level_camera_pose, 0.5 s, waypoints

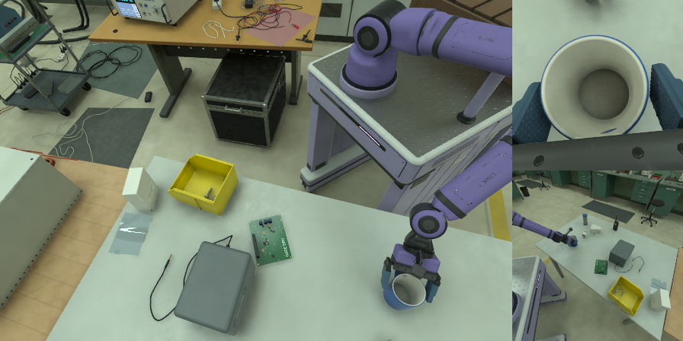R 302 814 149, -24 68 -69, -95 0 33, 94. Camera 888, -9 83 55, 99 11 0
R575704287476568431405500533094

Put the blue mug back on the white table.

R577699290
